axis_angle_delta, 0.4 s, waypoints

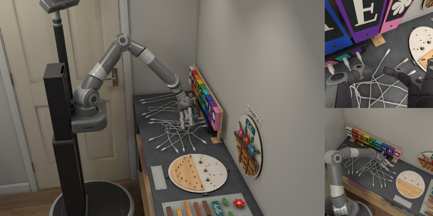R 703 -70 949, 41 -41 -81, -53 -84 16, 21, tips 0 -23 158, 30 125 157, 0 21 160, -30 125 157. Base. Camera 215 -1890 2144, 13 85 -50, 99 -16 -1

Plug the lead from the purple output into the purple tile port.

position: 1.2 -6.0 -3.0; rotation: 0.05 -0.25 -0.97 13.7; gripper: 2.1; thumb: 0.0 0.0 0.0; index: 0.0 0.0 0.0; middle: 0.0 0.0 0.0; ring: 0.0 0.0 0.0
base: 0.0 0.0 0.0
